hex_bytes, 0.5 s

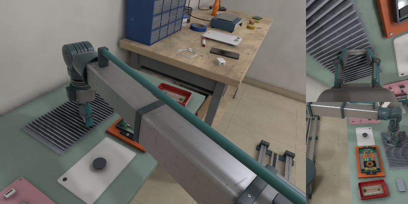R -181 487 553, 0 100 0, 56 0 -83, 52. Camera 509, 6 58 81, 99 -10 0

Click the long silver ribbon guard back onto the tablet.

800800806800800800A83
